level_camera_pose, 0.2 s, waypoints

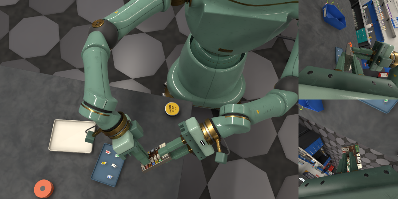R -15 770 164, 51 75 -43, -13 55 82, 9. L 43 771 172, -86 36 -37, -50 -74 44, 19. Camera 1747, 0 92 40, 100 0 0
R496693291551575457487555582009 L511693293414536463450426544019

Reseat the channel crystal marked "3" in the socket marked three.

R496692291552574458488555582024 L511693293415536462449426544000
